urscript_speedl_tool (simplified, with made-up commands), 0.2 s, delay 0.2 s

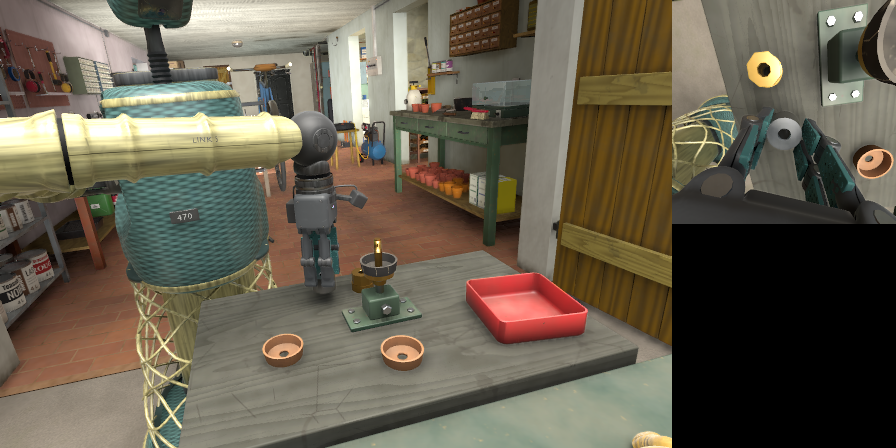R -48 305 638, 0 100 0, -19 -1 -98, 39. Camera 362, -3 33 95, 100 8 0

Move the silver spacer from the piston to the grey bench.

speedl(in_tool([-0.001, 0.001, 0.020, 0.00, 0.00, 0.00]), a=5)
rq_move(180)
